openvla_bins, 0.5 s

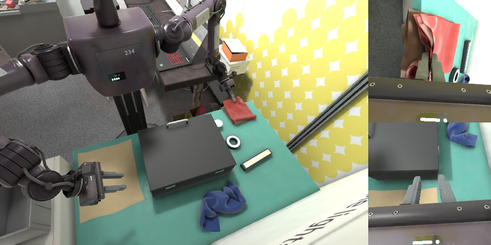R -206 192 582, 61 22 76, 37 77 -52, 30. L 305 -141 1115, 44 89 10, 24 -1 -97, 4. Base. Camera 848, 6 -58 -82

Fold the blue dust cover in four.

128 128 128 128 128 128 70 119 111 131 152 122 134 51 128 128 128
